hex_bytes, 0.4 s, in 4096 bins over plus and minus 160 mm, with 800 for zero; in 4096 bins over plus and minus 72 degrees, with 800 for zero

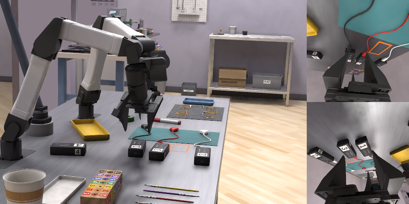R -37 382 1535, 13 92 38, -95 0 31, 75. L -9 394 1771, 3 92 -40, 100 -4 -3, 45. Camera 484, 1 19 98, 100 -3 0

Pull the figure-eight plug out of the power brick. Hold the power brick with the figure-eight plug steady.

78B7D496B750785696000643790A1884B7B98A8666
